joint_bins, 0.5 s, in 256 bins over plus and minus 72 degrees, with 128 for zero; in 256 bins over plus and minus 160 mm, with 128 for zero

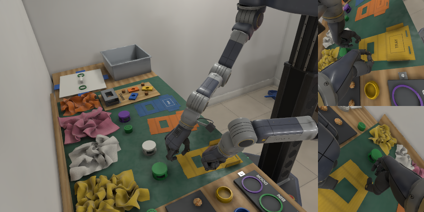R joints -22 49 -21 44 -1 -63 33, 619 74 849, -7 -1 -100, 99 13 -7, 12, tips 18 28 107, 17 67 108, 6 44 74, -10 40 66, -21 39 60. L joints 43 53 -69 70 66 -77 -50, 531 208 861, -9 21 -97, -37 90 22, 0, tips 33 -78 95, 29 -110 121, 5 -40 64, -10 -37 59, -22 -38 54. Torso joints 626. Base. Camera 912 634 1523, -31 -77 -56, -91 41 -6

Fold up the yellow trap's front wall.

125 128 128 118 127 138 130 33 128 128 128 128 128 128 128 128 128 128 128 128 128 128 128 129 123 127 122 126 134 122 0 128 128 128 128 128 128 128 128 128 128 128 128 128 128 128 128 128 128 128
